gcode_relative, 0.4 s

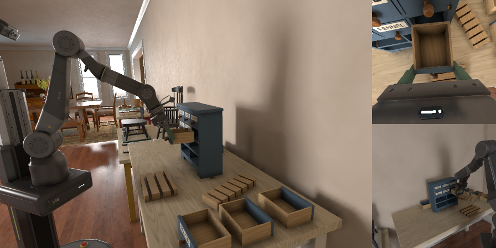R 550 270 999, 35 25 -90, 59 -81 0, 88. Base. Camera 975 -555 1252, -38 90 -21, 93 38 -4

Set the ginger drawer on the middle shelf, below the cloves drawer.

G91 G1 X4.2 Y4.1 Z1.0 A0.0 B0.0 C0.0 S77.6
